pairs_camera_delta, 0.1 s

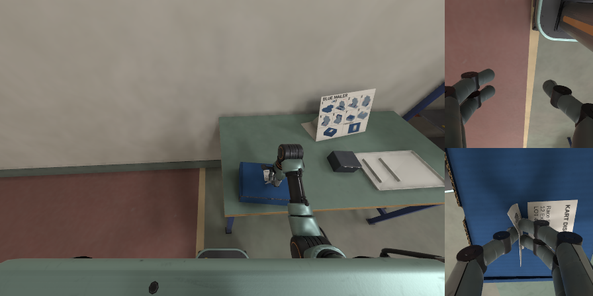R 253 164 739, 0 62 78, 7 -78 62, 0, tips 0 -7 146, 12 8 146, -12 8 147. L -287 768 532, 0 79 61, 100 0 0, 60, tips 0 39 145, 12 -38 147, -12 -38 147. Base. Head 0 52. Camera 1596, 0 -62 -78

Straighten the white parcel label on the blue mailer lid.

R: position x=+0 y=+0 z=+0 rotation rx=-0.1 ry=+0.0 rz=+0.0 grip=+1 thumb thumb_x=+0 thumb_y=+16 thumb_z=-9 index index_x=+0 index_y=-10 index_z=-4 middle middle_x=+0 middle_y=-14 middle_z=-6 | L: position x=+0 y=+0 z=+0 thumb thumb_x=+0 thumb_y=+0 thumb_z=+0 index index_x=+0 index_y=+0 index_z=+0 middle middle_x=+0 middle_y=+0 middle_z=+0 | head pan=-0.1 tilt=+0.0
